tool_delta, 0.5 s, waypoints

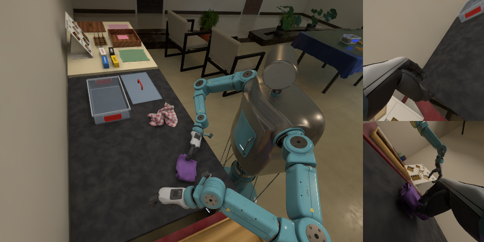R 132 800 556, -37 77 -52, -11 -59 -80, 1, tips 14 35 125, 21 50 126, 7 52 126. L 16 686 268, -20 98 2, 98 20 -8, 41, tips 15 -19 125, 21 -75 125, 4 -75 125. Base. Camera 850, 8 69 72, 99 -12 0

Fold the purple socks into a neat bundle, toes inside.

R500501499500500500531t501488499i500521500m497518500 L500500500500500499488t500492499i500507499m500506500 B500500500
